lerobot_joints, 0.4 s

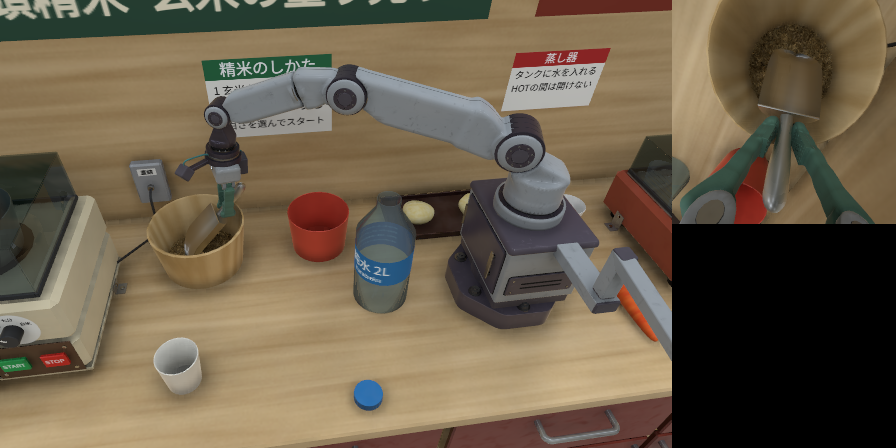R joints 19 72 40 4 63 145, 565 -181 134, 10 3 -100, 26 -97 0, 15. Camera 453 634 800, -11 -73 -67, -99 14 1
{"j1.pos": 18.9, "j2.pos": 72.0, "j3.pos": 40.5, "j4.pos": 3.5, "j5.pos": 62.9, "j6.pos": 144.6, "grip.pos": 15}

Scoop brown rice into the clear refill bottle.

{"j1.pos": 19.5, "j2.pos": 72.6, "j3.pos": 45.9, "j4.pos": 9.0, "j5.pos": 51.9, "j6.pos": 141.0, "grip.pos": 1}
